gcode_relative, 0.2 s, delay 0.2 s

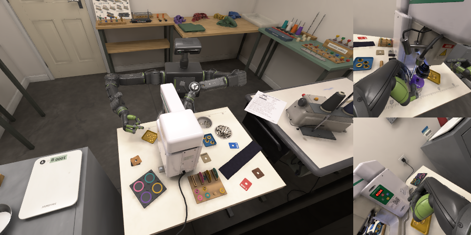R 579 -287 860, 35 92 -17, 94 -35 0, 0, tips 21 44 80, 17 48 125, 6 44 74, -10 40 66, -22 39 60. L 496 -118 830, 17 -76 -63, -98 -20 -1, 7, tips 18 -30 107, 18 -61 108, 6 -43 70, -10 -41 62, -22 -40 57. Base. Camera 1119 -178 1515, -67 9 -73, 9 100 4

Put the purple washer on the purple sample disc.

T2 G91 G1 X3.0 Y-3.9 Z-3.1 A0.0 B0.0 C0.0 S4.5
